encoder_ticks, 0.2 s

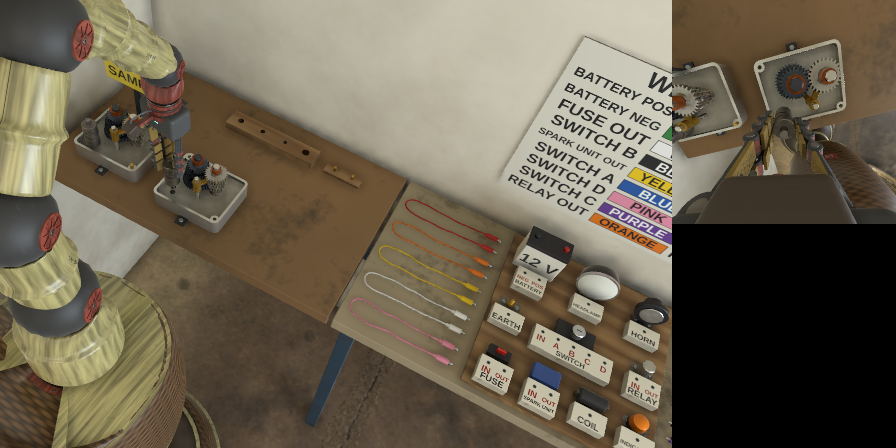R joints -18 -5 37 108 0 40 26, 445 134 126, 0 -1 -100, -14 -99 1, 31. Torso joints 172. Base. Camera -192 -467 1169, 56 18 -81, 50 -85 16
1844,1992,2464,3278,2043,2507,2346,31,172,0,0,2048

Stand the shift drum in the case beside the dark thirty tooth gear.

1844,1993,2469,3281,2044,2497,2345,0,172,0,0,2048
